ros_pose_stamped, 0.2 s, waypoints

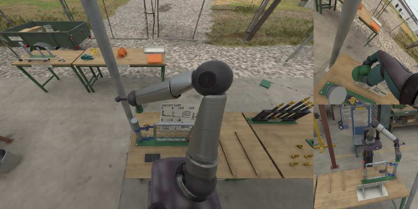R 491 279 1229, 1 1 -100, 100 -1 1, 22, tips 14 21 125, 24 57 126, 6 57 126, -10 43 56, -22 41 51. Base. Head 0 50. Camera 20 155 1814, 64 0 -77, 0 -100 0
pose: {position: {x: 0.4914, y: 0.2794, z: 1.2287}, orientation: {x: -0.710, y: -0.704, z: -0.007, w: 0.000}}
gripper: {position: 0.0215}
thumb: {thumb_x: 0.0144, thumb_y: 0.0208, thumb_z: 0.1245}
index: {index_x: 0.0236, index_y: 0.0573, index_z: 0.1257}
middle: {middle_x: 0.0061, middle_y: 0.0574, middle_z: 0.1260}
ring: {ring_x: -0.0104, ring_y: 0.0427, ring_z: 0.0561}
little: {little_x: -0.0221, little_y: 0.0415, little_z: 0.0508}
base: {forward: 0.0000, left: 0.0000, turn_left: 0.000}
head: {pan: -0.001, tilt: 0.873}

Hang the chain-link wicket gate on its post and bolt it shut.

pose: {position: {x: 0.4331, y: 0.3044, z: 1.2483}, orientation: {x: -0.755, y: -0.656, z: -0.003, w: 0.002}}
gripper: {position: 0.0068}
thumb: {thumb_x: 0.0166, thumb_y: 0.0435, thumb_z: 0.1190}
index: {index_x: 0.0210, index_y: 0.0442, index_z: 0.1207}
middle: {middle_x: 0.0061, middle_y: 0.0474, middle_z: 0.1220}
ring: {ring_x: -0.0106, ring_y: 0.0429, ring_z: 0.0559}
little: {little_x: -0.0216, little_y: 0.0415, little_z: 0.0511}
base: {forward: -0.0001, left: -0.0001, turn_left: 0.000}
head: {pan: 0.001, tilt: 0.874}
